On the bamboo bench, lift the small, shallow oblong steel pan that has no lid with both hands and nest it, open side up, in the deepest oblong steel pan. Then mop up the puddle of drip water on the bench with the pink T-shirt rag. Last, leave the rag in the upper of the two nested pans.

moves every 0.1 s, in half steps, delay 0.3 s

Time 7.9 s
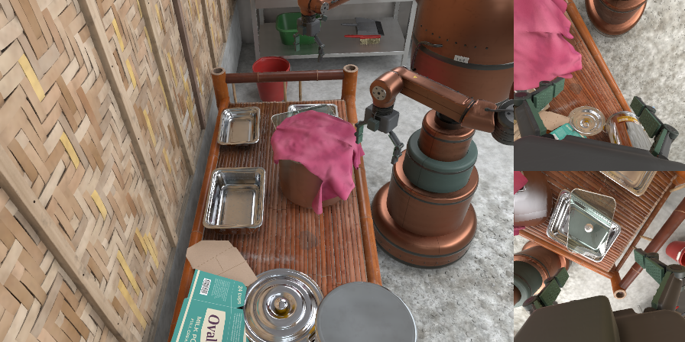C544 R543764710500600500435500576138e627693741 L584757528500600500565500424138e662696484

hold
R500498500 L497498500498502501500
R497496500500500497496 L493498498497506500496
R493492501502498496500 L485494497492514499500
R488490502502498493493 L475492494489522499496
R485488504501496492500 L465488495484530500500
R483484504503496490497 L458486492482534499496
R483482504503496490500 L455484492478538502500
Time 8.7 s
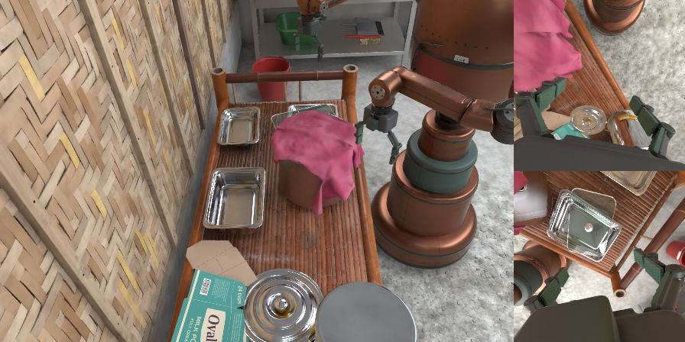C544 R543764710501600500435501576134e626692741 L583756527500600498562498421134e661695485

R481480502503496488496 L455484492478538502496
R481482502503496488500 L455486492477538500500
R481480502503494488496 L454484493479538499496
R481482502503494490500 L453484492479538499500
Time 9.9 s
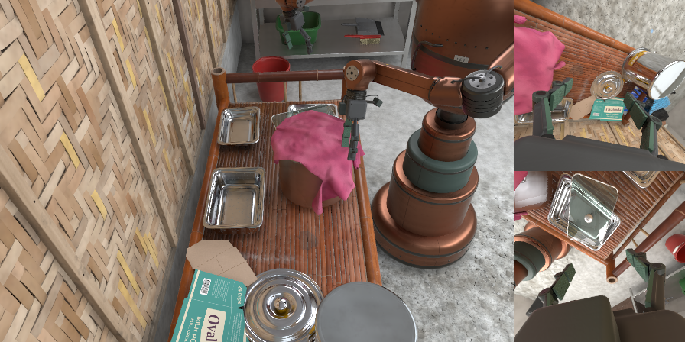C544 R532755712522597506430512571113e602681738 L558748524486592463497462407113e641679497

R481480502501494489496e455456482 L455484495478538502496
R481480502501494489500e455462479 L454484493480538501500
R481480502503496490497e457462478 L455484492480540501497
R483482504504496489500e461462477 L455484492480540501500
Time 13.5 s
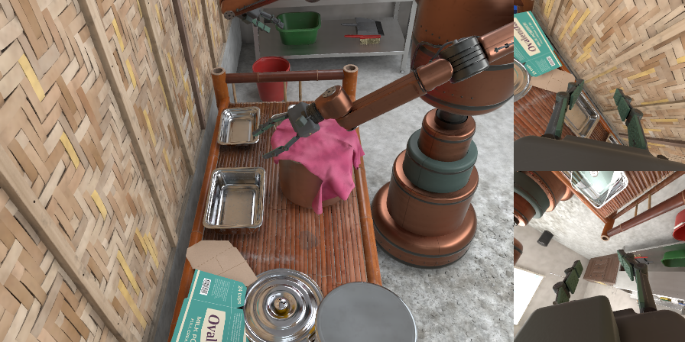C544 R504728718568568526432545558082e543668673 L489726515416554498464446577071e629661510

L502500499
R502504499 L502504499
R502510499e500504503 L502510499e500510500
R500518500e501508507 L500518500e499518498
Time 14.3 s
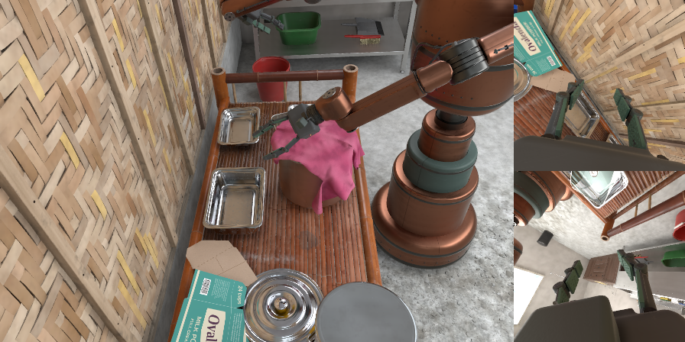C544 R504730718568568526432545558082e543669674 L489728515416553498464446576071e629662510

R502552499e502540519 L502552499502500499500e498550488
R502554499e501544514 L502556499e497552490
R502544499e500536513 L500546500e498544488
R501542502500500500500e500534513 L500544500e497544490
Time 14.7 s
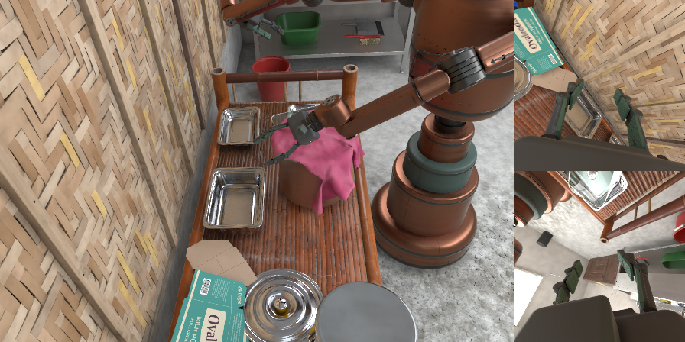C544 R504737718568568526432545558082e543674677 L489736515416553498464446576071e628669509

R500542500e500534516 L501542502e497542487
R502548499e500540516 L502550499e496546485
R500544500e500536516 L500546497e498544484
R502544499e501538514 L502546499e498544484
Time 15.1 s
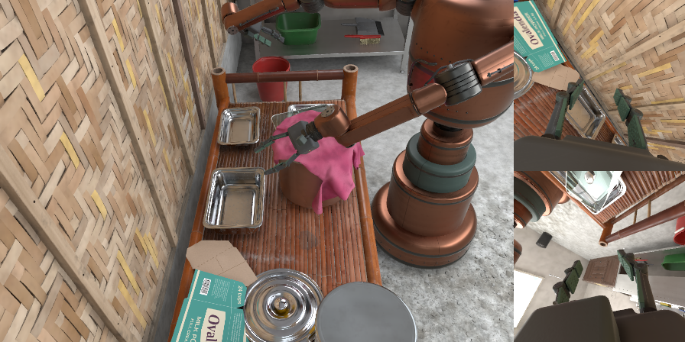C544 R504747718568568526433545558082e543681679 L489745515416554498464446576071e628678507

R502542499500500500500e500538513 L501544502e496542485
R502546499e500540513 L500546500e496544485
R501550502e500542513 L500550500e495548484
R501548502e500542513 L502550499e496546483
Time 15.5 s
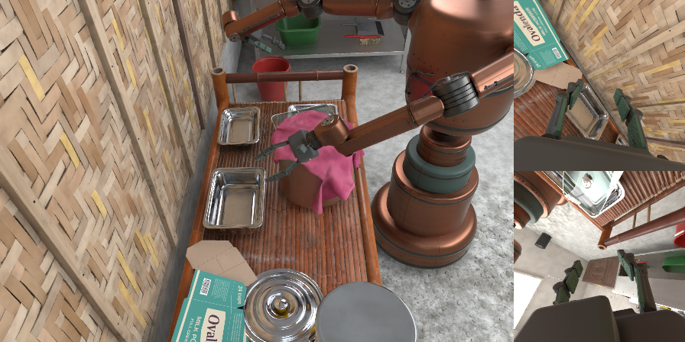C544 R503755718568568527432545558082e543688682 L489754514416554498464446576071e627687504

R502544499e499540511 L502546499e496544483
R502542499e500538510 L502544499e496542483
R502544499e499540508 L500546500e495544484
R500546500e499540508 L500546500e495544481
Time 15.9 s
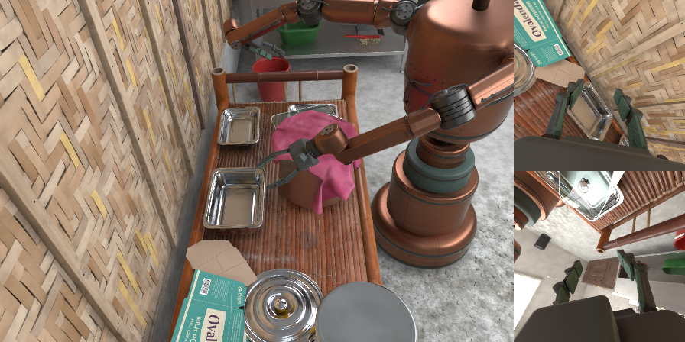C544 R504765718569568527433546558082e543696685 L489764515416554498464446576071e626695501

R500548500500500500500e499542508 L500548500e494548479
R502548499e499542508 L502548499e495548478
R502546499e499540508 L502548499e494546479
R501548502e499542508 L500548500e494548479
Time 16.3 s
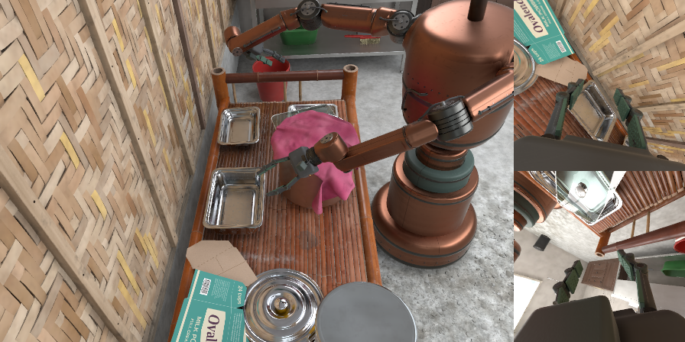C544 R503773718569568527433545558082e543703686 L489773515416554498464446576071e625704498

R501548502500500500500e498542507 L500548500e494548479
R500546500e498540507 L500548500e494546479
R502548499e497540505 L500548500e494548479
R502546499e497538505 L502548499e494548479
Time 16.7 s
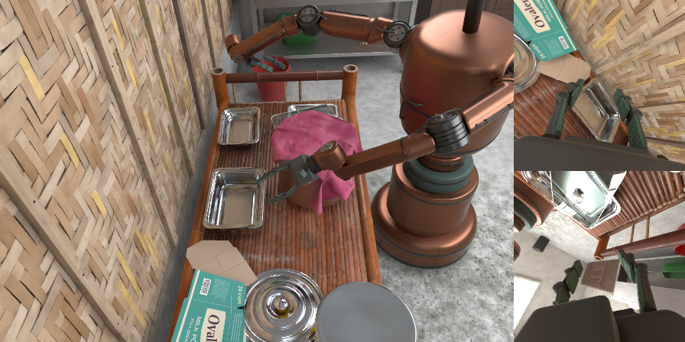C544 R504782717569568527433545558082e543711688 L489782514416554498464446576071e624712494

R500544500e498538504 L502546499e493546478
R500546500e497538502 L500546500e493546478
R501544502e497536502 L501546502e491546476
R502548499e497538502 L500550500e491550476
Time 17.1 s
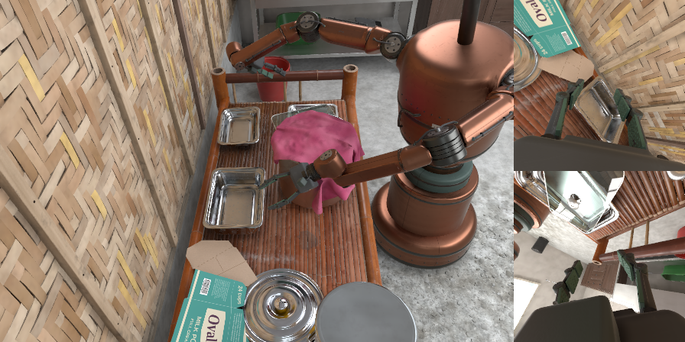C544 R504792718569567527433545558082e543719689 L489791514416554498464446576071e623721490

R502548499e497538502 L500548500e491550476
R502548499e496538501 L501548502e491552476
R501548502e494538499 L502546499e493552475
R501546502e494536499 L502544499e491550476
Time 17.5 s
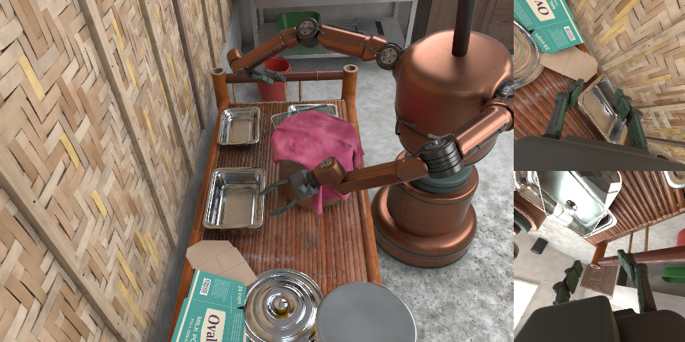C544 R503800718569567527433545558082e542725690 L489800514416554498464446576071e621730486

R502546499e496534498 L500546500e491550476
R500546500e495532497 L500546500e491552476
R502544499e493532495 L502546499e491550476
R500542500e493532495 L502542499e491550476
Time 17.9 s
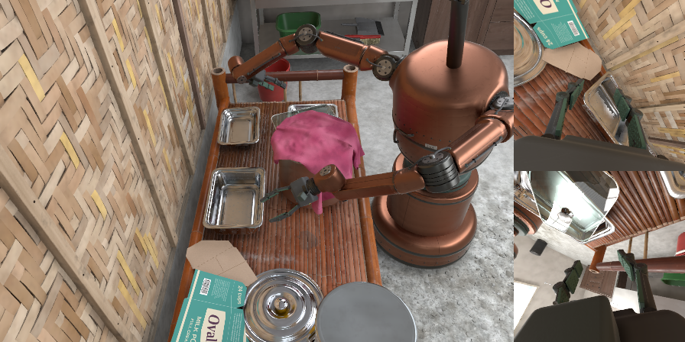C544 R504810718569567527433545558082e541733690 L489809514416554498464446576071e620740481

R503542500e493530495 L501540502e491550476
R500544500e494528492 L500540500e491552476
R501538502e494524492 L500536500e491550476
R502532499e494520492 L501530502e491544476
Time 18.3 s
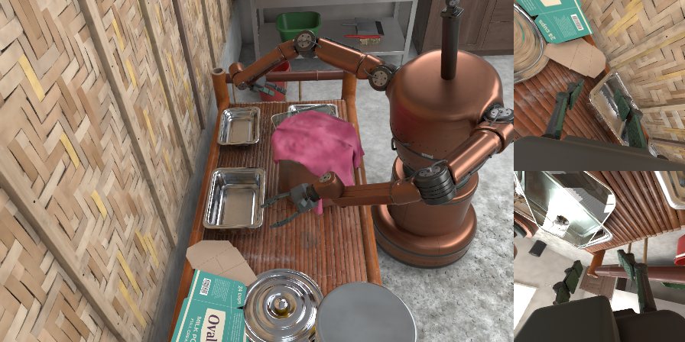C544 R504818718569567527433545558082e540739689 L489818515416554499464446576071e618749477

R503522500e498514494 L503520500e494536479
R502516499498500501500e499510496 L503512500e498528484
hold
hold
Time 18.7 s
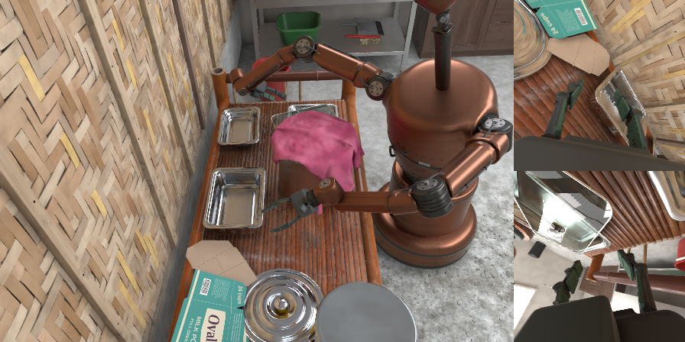C544 R504826718569567527433545558082e539743688 L489825515416554498464446576071e616758473

hold
L500502500
hold
hold
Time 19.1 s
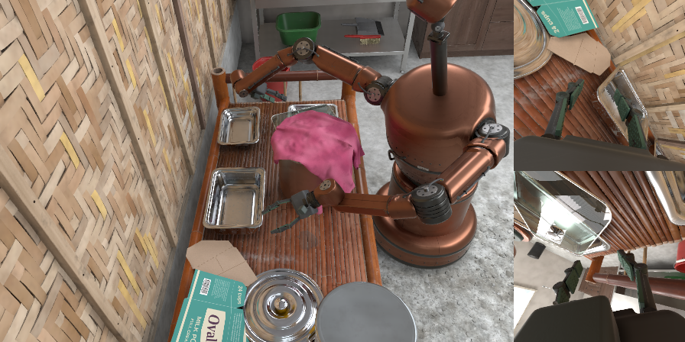C544 R504828718568568527432545558082e539744687 L489826515416554498464446576071e616761471

hold
R494502505500496503500 L497500500498502501500
R482504509499492508500 L493502501498506501496
R462508520498486514500 L484502502496510501500
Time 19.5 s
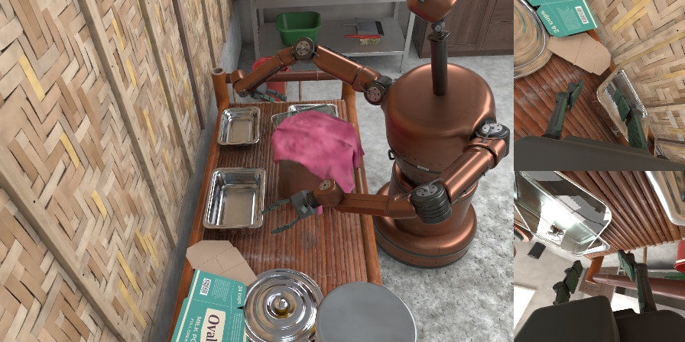C544 R504828718568568527432545558082e539745687 L489826515416554498464446576071e616761471

R446508528496482521500 L478502505493516498493
R432512536496476527500 L472502507490520497500
R423514541494472531500 L469502506490522497496
R418514542495470532500 L467504506492524499500
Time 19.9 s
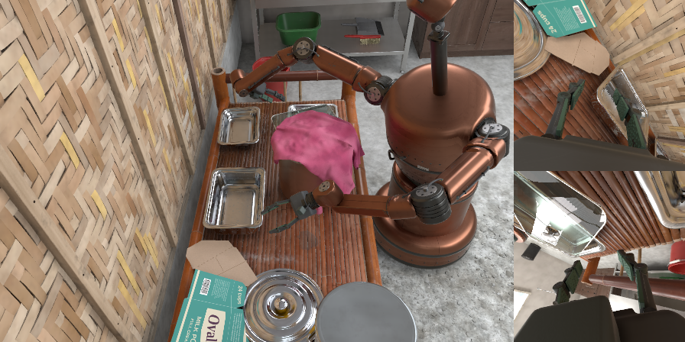C544 R500829719564571529428543555082e539744687 L487827515416554500467447578067e615762471

R414514543493470533500 L465504505490524500497
R414516543493468533500 L465504507489524499500
R415514544493468533500 L467504506489522499496
R415514544495470535500 L468502508490524497500
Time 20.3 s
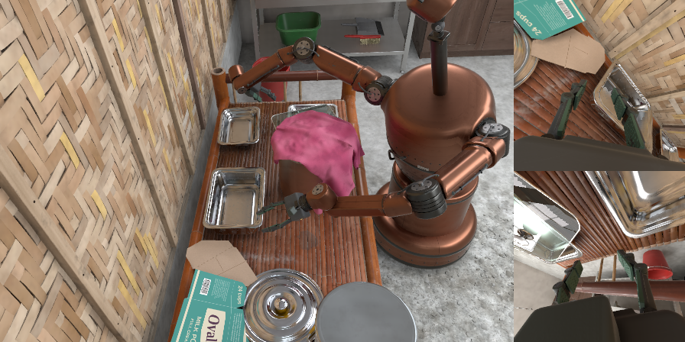C544 R487831727545582535414530540082e539744687 L482827516417555509477452585059e612760475

R415514544495470535500 L467502506490524497497
R418514542495470532500 L468502505490522497500
R423512538495472529500 L469500506492520499500
R438510531497478525500 L475502504492516499500
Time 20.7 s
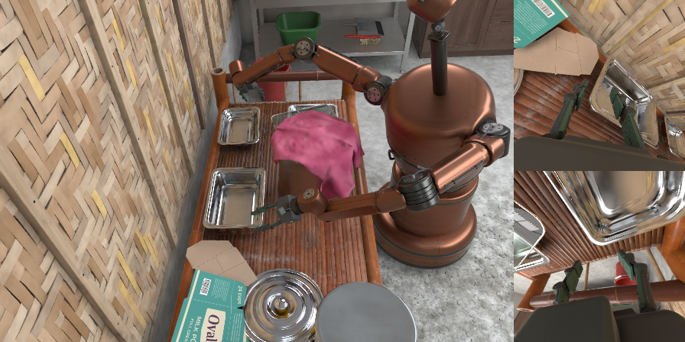C544 R471835735520590538403513521082e539744688 L475828517420557518491458590052e607758482

R453506522498484520500 L481500502494512499500
R473502514499490511500
R487500506499494506500 L497498500498502501500
R497500500500498503500
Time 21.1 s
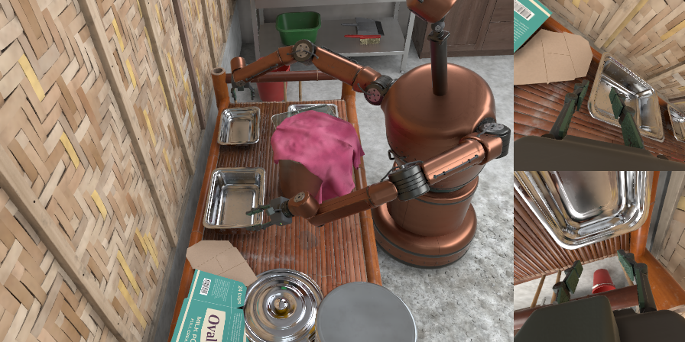C544 R457837742497593536400495504082e539747688 L469829518423559525503464593050e602756491

hold
L502498499500500500500
hold
hold
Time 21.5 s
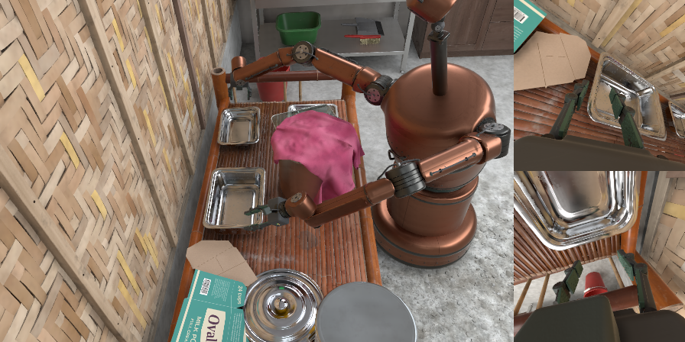C544 R453838744491593535400490499082e538749688 L467829519424559526505465594050e601757493

hold
hold
R503496500
L503498500
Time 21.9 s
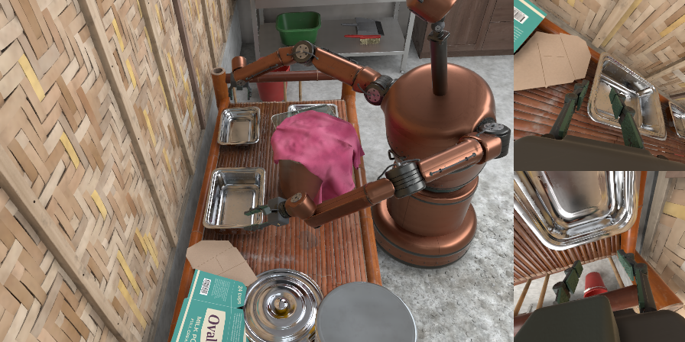C544 R453838744490593535401490500082e539748688 L468829519424559527506465594050e601757493

hold
hold
L502498499
hold
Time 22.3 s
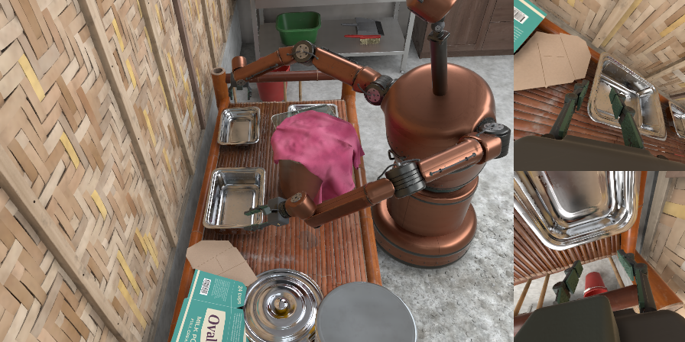C544 R453838744490593535401490500082e539748688 L468829519424559526505465594050e601757493

hold
R501508502 L497510502500500500496
R500524503 L491524505500500500494
R498548507 L483546511
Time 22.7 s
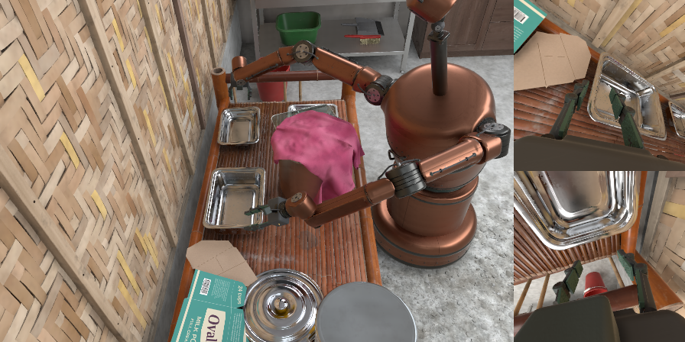C544 R453838744490593535401490500082e539748688 L468829519424559526505465594050e601757493

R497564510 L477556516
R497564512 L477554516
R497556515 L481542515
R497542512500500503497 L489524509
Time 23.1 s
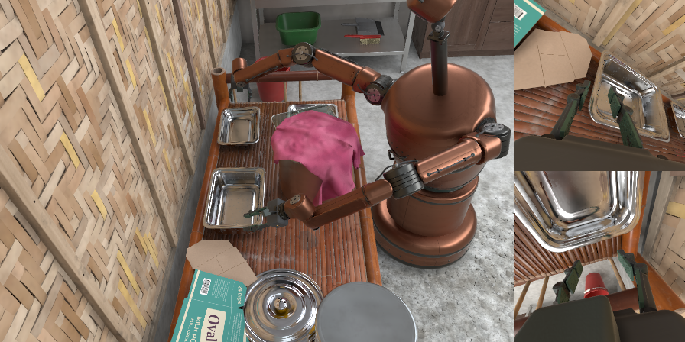C544 R453842744491593535401490500082e538752688 L466833519424560527505465594044e599761496

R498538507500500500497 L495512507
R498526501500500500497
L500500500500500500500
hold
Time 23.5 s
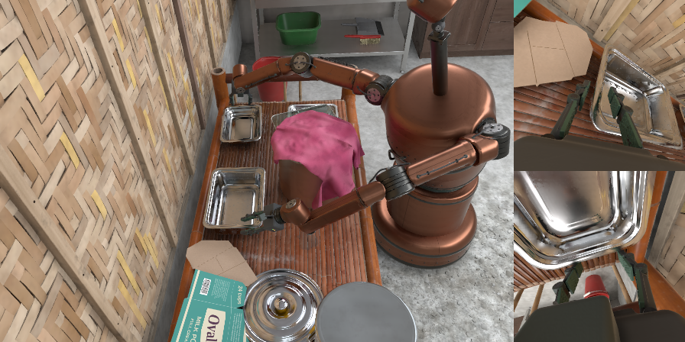C544 R453852748491593535400490500082e536763687 L463841522424559527506465594044e597773505

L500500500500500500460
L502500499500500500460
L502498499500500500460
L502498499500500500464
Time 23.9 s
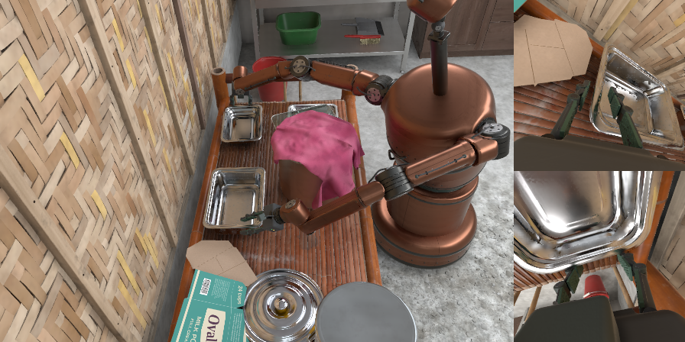C544 R452854749491593536400490499079e535767686 L462842523424559527506465594044e597774506

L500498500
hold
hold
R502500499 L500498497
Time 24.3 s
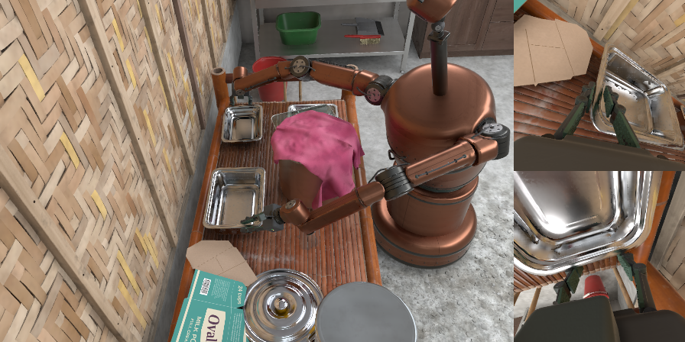C544 R452855748490593536400490499079e535767686 L462842522424560527506465594019e597774506

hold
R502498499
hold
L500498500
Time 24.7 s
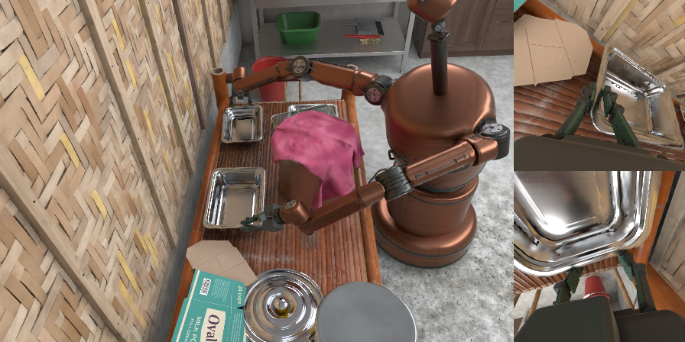C544 R452855748490593535401490500079e535767686 L462842522424559527506465593018e597774506

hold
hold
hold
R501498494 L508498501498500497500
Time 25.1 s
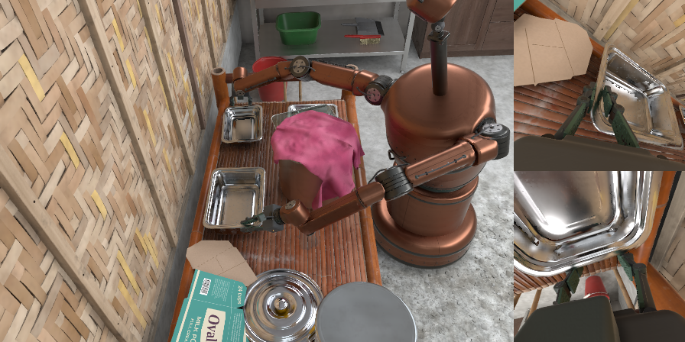C544 R452855748491593535400490500079e535767686 L462842522424559528506464593018e597774506

R501498489500498500500 L518498501497498492500
R501498476 L537498501497492487500
R500498464497496500500 L555498505498484484500
R499498447496496498500 L574498510499476480500
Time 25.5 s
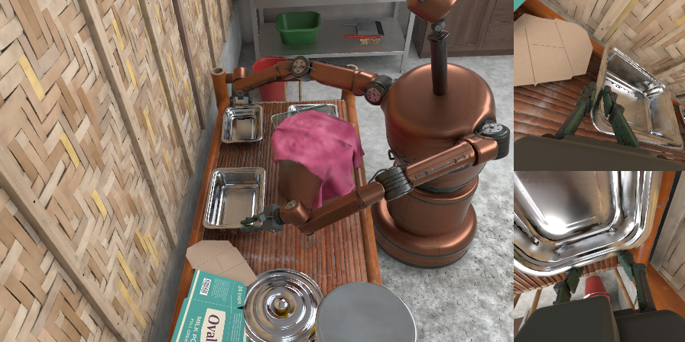C544 R452855747491593535400490500079e535766686 L462842522425560527505464593018e597774506

R497500436496496498500 L587498513501468479500
R497498423496496498500 L594498512501464479500
R497498416495496497500 L597500512503460478500e505386519
R496498411495496497500 L596502505503458475500e503394533
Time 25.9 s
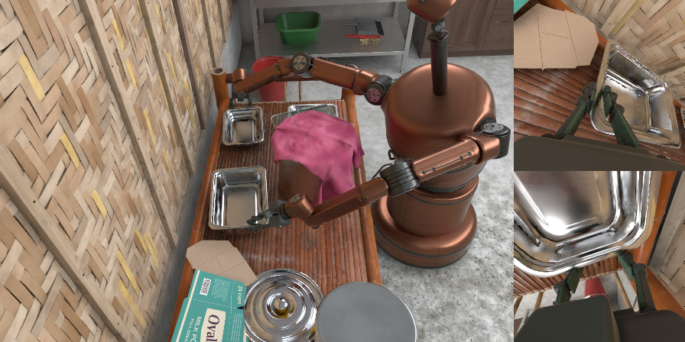C544 R452855742490593534400490498079e536762688 L471842524427565521494464593019e599760498

R495498410495498497500 L597504497504460473500
R496496408495498497500 L597504481509462473500e511418520
R495496407495498497500 L597506471510464471500e517434502
R496496406493498495500 L595506465513468472500e525448483
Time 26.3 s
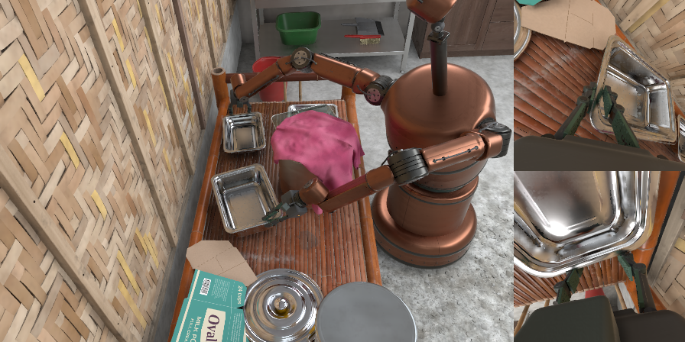C544 R451856727491595531400492496079e537756687 L487841527431572507470463588019e601742495

R498498404493498495500 L595506465513470472500e528454478
R499496406493498495500 L595504465516472475500e529450482
R498498404495496497500e489500486 L593504466515474478500e530450484
R498496404495496497500 L593506466515474478500e532456479
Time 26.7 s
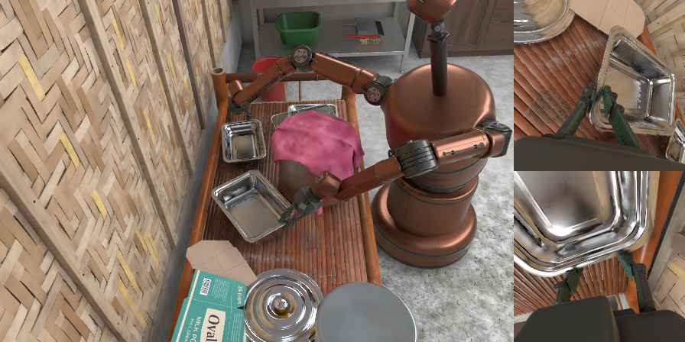C544 R450856709493596528400494495079e536754686 L505841523441581499447463576018e606732491

R499496406495498497500 L595506468517476479500e536462474
R499498406493498495500 L597506471518476481500
R501498405493498495500 L598506473516476482500e546482455
R501498402493498495500 L599508477516476482500e551492449
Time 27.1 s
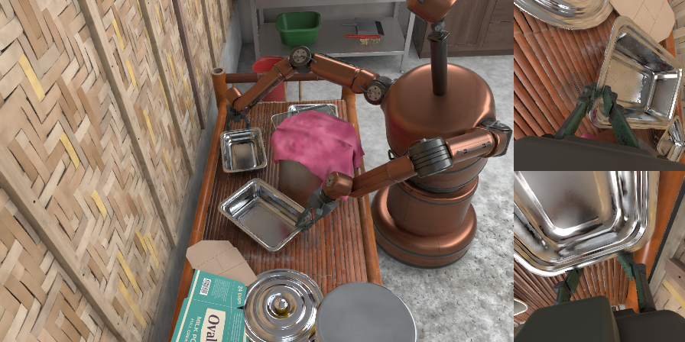C544 R449856692495597525400496493079e534754684 L521841517452587500433463564019e613725484

R501498405495498497500 L597508481516476482500e553500448
R501498405495498497500 L598508486518474483500e552500453
R502496406495496497500 L599508493519472485500e550500460
R502498403493496495500 L599508506520468487500e553500460
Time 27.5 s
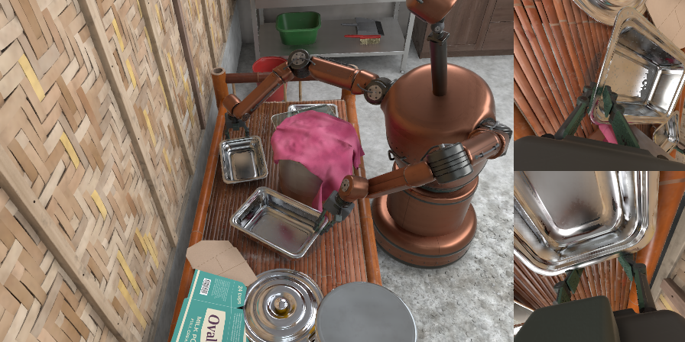C544 R449856674497598521400499492079e532757681 L539841513459591504423462551019e623722473

R502498406 L598508514520466487500e552512459
R502498409496498495500 L593508520518466488500e547518463
R504498412496498495500 L584508522517468489500e544522465
R504498415493498495500 L570508521515474490500e534516475
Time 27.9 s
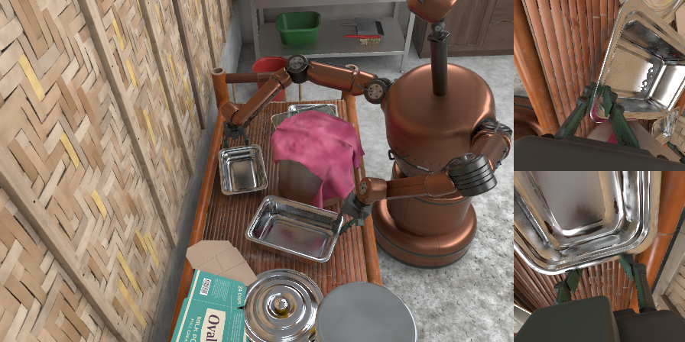C544 R449856656499598518401501490079e528761676 L556841512462592508414462534018e636724462

R505496417495498497500 L554506516514480492500e524508486
R505500419496498495500 L533506509e515506490
R503500421496496495500 L519506505
R505500432
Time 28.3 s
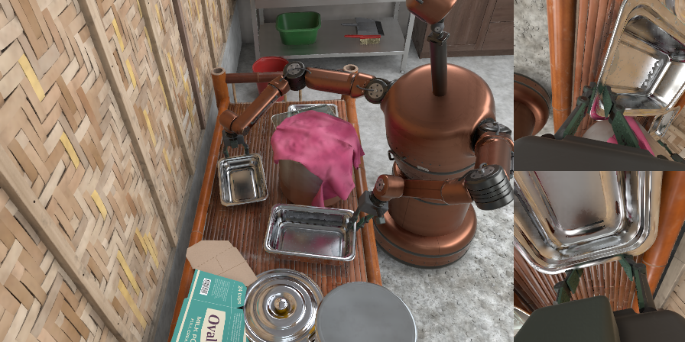C544 R449855640502599515401503489079e525766670 L571841515464593510408463515018e645729454

R504498441498498497500 L506506501503498495500
R504496451498498497500
R503498459
R502500470
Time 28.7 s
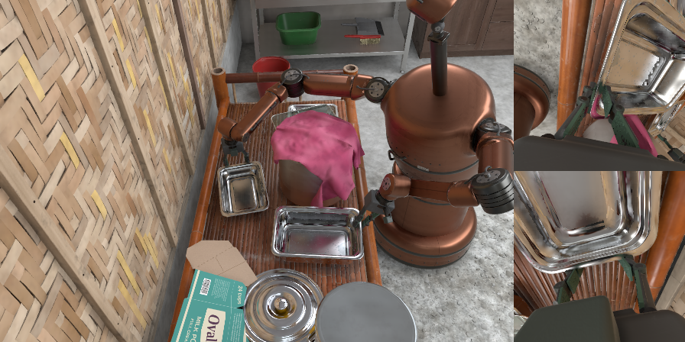C544 R450856625504599513401506487079e522770663 L576841517463592512408462510018e648730452

R502498480
R503498490499500498500
R502498496
hold
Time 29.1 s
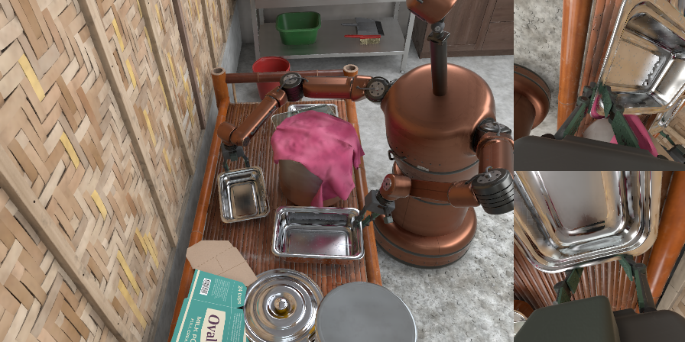C544 R450856617505599512401506486079e520772659 L576841517463592512408462509018e648730452

hold
L500498500500500500500
hold
hold
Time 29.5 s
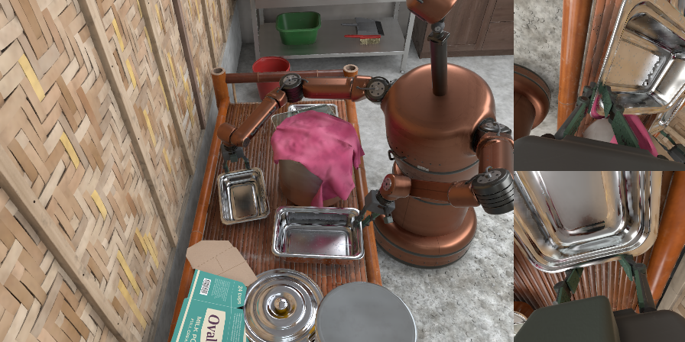C544 R451856616505599511401506486079e520772658 L576841517463592512408462509018e648730452

hold
R501488502 L500502500502498496510
R500478503500500500492 L500506500502496493505
R499458506 L500506500
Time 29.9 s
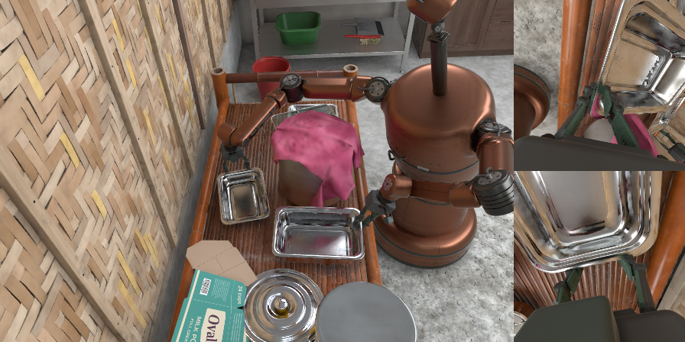C544 R451856616505599511401506486079e520772658 L576841517463592512408461510018e649731452

R499442508499502498490 L498502501502498496504
R499436508499508498500 L500496500
R499438506497516500497 L502490499500500500506
R500454503496526501500 L506480498
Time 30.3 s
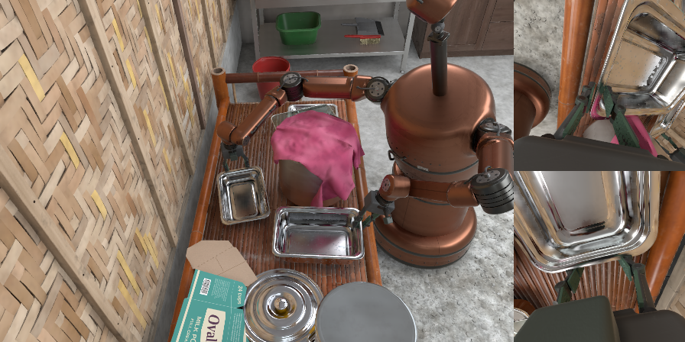C544 R450853616504599511401506486074e520771659 L576842517465593513407464508023e647730453

R499468498494534502497 L509470498
R499478496494540502500 L512456496
R499482496492542503497 L510448497499502498505
R501482494492542503500 L497440500499508498500
